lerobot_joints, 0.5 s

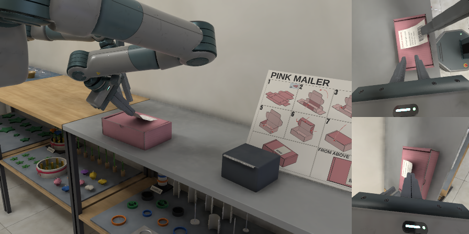R joints 75 13 -115 131 -158 104 31, 502 -12 113, 71 2 -71, -71 -3 -71, 0. L joints 68 39 -82 108 81 -68 -22, 562 81 122, 1 -40 -91, -100 -3 0, 28. Torso joints 760. Base. Camera -244 -877 492, 71 62 -33, 66 -75 1
{"right_j1.pos": 75.0, "right_j2.pos": 12.9, "right_j3.pos": -114.6, "right_j4.pos": 131.2, "right_j5.pos": -158.2, "right_j6.pos": 104.4, "right_j7.pos": 30.7, "right_grip.pos": 0, "left_j1.pos": 68.3, "left_j2.pos": 39.2, "left_j3.pos": -81.6, "left_j4.pos": 108.5, "left_j5.pos": 81.0, "left_j6.pos": -67.7, "left_j7.pos": -22.1, "left_grip.pos": 22, "t1.pos": 760.4, "forward.pos": 0.0, "left.pos": 0.0, "turn_left.pos": 0.0}

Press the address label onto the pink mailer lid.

{"right_j1.pos": 75.3, "right_j2.pos": 12.3, "right_j3.pos": -117.9, "right_j4.pos": 129.8, "right_j5.pos": -159.3, "right_j6.pos": 102.5, "right_j7.pos": 33.0, "right_grip.pos": 0, "left_j1.pos": 67.9, "left_j2.pos": 33.4, "left_j3.pos": -82.6, "left_j4.pos": 106.3, "left_j5.pos": 78.0, "left_j6.pos": -67.5, "left_j7.pos": -18.2, "left_grip.pos": 22, "t1.pos": 760.5, "forward.pos": 0.2, "left.pos": 0.0, "turn_left.pos": 0.0}
